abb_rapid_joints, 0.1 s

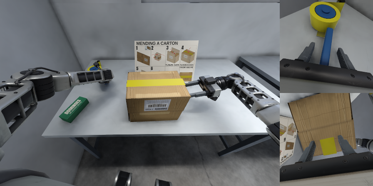R joints 58 30 -50 41 -50 97 80, 522 -163 138, -21 95 -24, -98 -22 0, 65. L joints 71 35 -99 59 -154 59 99, 659 388 39, 60 53 -60, 67 -74 1, 65. Torso joints 386. Base. Head 10 46. Camera 120 14 491, 69 12 -72, 18 -98 0
T_ROB_R: MoveAbsJ [57.6,30.0,-49.8,40.6,-49.8,97.4,80.2], vmax, fine, tool0;
T_ROB_R: g_MoveTo 64.7;
T_ROB_L: MoveAbsJ [71.3,34.8,-98.7,59.1,-154.1,58.6,99.4], vmax, fine, tool0;
T_ROB_L: g_MoveTo 65.0;
Set_torso [386.3];
Set_base [0.0,0.0,0.0];
Set_head [10.2,45.7];

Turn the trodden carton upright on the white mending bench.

T_ROB_R: MoveAbsJ [57.7,29.9,-49.9,40.4,-49.8,97.4,80.2], vmax, fine, tool0;
T_ROB_L: MoveAbsJ [74.6,39.5,-94.9,69.0,-144.6,64.9,95.7], vmax, fine, tool0;
Set_base [0.0,-0.1,0.0];
